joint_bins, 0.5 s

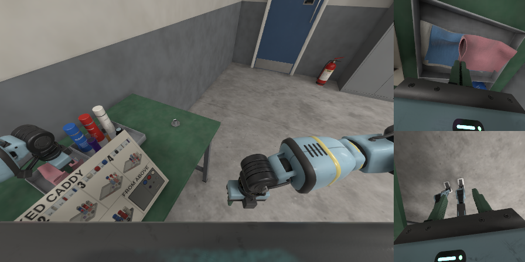R joints 88 40 -111 131 -115 75 95, 276 -148 103, 1 1 -100, 1 -100 -1, 59. L joints 48 73 -55 94 66 -78 -5, 401 527 100, 6 15 -99, 42 89 16, 3. Torso joints 517. Base. Head 0 46. Camera 93 0 643, 70 0 -72, 0 -100 0

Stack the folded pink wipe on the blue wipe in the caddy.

128 128 128 128 128 128 128 136 115 123 123 138 122 139 145 0 128 128 128 128 128 128
